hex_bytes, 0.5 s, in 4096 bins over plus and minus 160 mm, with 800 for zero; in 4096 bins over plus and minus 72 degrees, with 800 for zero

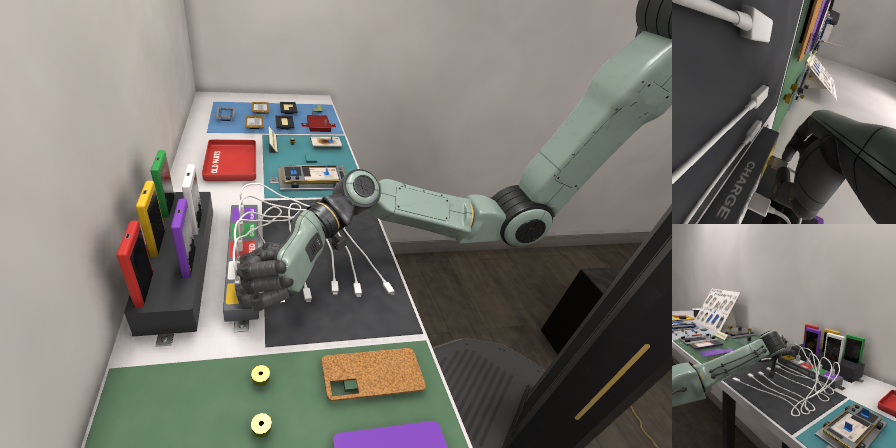R -123 478 440, -94 33 -12, 12 0 -99, 3, tips 22 40 129, 24 69 131, 8 54 76, -14 52 68. Base. Camera 532, 5 61 79, 100 -9 0

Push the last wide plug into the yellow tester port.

8257F2813800800800FEF80A82F7DD8077E67E48008007F28007FD7F4800800800
